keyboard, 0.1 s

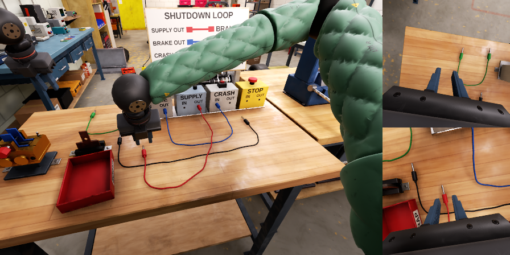R -151 371 443, -9 94 34, 96 0 28, 28. L -507 260 605, -4 95 32, 99 0 14, 27. Camera 441, 0 59 81, 100 0 0

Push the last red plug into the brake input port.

R> a1 f3 s3
